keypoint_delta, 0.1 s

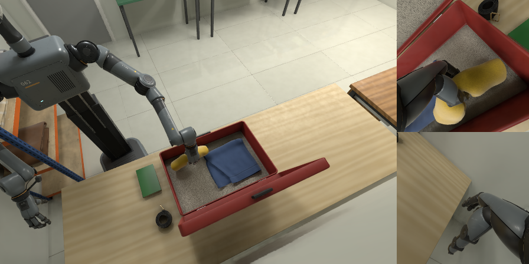R -811 1029 184, 0 100 0, 41 0 -91, 96, tips 16 -11 122, 29 104 124, 6 105 125, -18 104 121. L -94 1063 492, -17 91 38, -37 -42 83, 12, tips 17 -34 123, 25 -62 124, 6 -63 124, -14 -60 122. Base. Camera 1172, -3 85 53, 100 4 0

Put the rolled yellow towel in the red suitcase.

R500500500t500500500i500500500m500500500r500499500 L497511503503503494494493514t500492498i500504499m500502499r500501500 B500500500
